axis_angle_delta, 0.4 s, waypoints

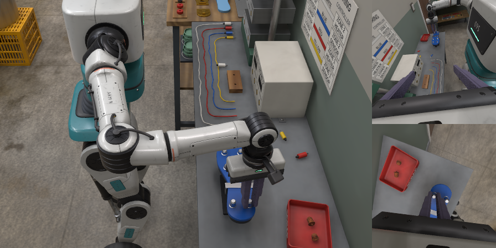R 401 -527 95, 2 0 -100, -99 -12 -2, 14. L 318 175 362, 18 -73 -66, -98 -14 -11, 128. Base. Camera 185 -1132 956, 6 73 -69, 100 -8 0

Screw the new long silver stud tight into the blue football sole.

right position: -0.1 -0.1 0.0; rotation: 0.02 0.00 -1.00 52.3; gripper: 0.0
left position: 0.0 0.0 0.0
base: 0.0 0.0 0.0
